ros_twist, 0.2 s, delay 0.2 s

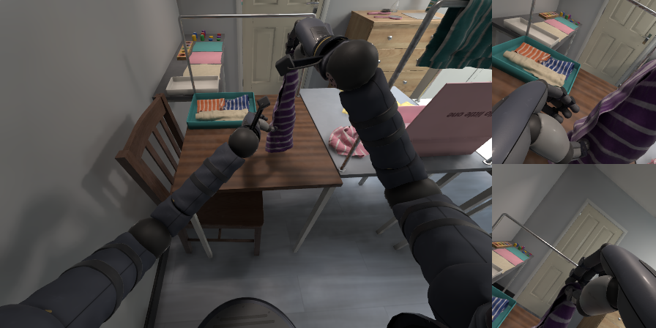R 651 -158 1171, 74 8 -67, 66 8 74, 0, tips 16 44 122, 20 57 124, 4 55 124, -12 53 122, -27 55 110. L 657 -122 954, 45 -75 -49, -86 -51 0, 40, tips 15 -20 124, 21 -75 125, 4 -75 125, -13 -73 122, -27 -75 109. Base. Head -4 48. Camera 129 -6 1347, 67 -5 -74, -7 -100 0

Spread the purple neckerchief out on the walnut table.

right_twist: {linear: {x: 0.000, y: 0.000, z: 0.000}, angular: {x: 0.00, y: 0.00, z: 0.00}}
right_gripper: {position: 0.000}
right_thumb: {thumb_x: 0.000, thumb_y: 0.000, thumb_z: 0.000}
right_index: {index_x: 0.000, index_y: 0.000, index_z: 0.000}
right_middle: {middle_x: 0.000, middle_y: 0.000, middle_z: 0.000}
right_ring: {ring_x: 0.000, ring_y: 0.000, ring_z: 0.000}
right_little: {little_x: 0.000, little_y: 0.000, little_z: 0.000}
left_twist: {linear: {x: -0.008, y: 0.009, z: 0.002}, angular: {x: 0.00, y: 0.00, z: 0.30}}
left_gripper: {position: 0.031}
left_thumb: {thumb_x: -0.002, thumb_y: -0.008, thumb_z: 0.000}
left_index: {index_x: 0.000, index_y: 0.020, index_z: 0.000}
left_middle: {middle_x: 0.000, middle_y: 0.021, middle_z: 0.000}
left_ring: {ring_x: 0.000, ring_y: 0.008, ring_z: 0.000}
left_little: {little_x: 0.000, little_y: 0.008, little_z: 0.000}
cmd_vel: {linear: {x: 0.000, y: 0.000}, angular: {z: 0.00}}
head: {pan: 0.00, tilt: 0.00}
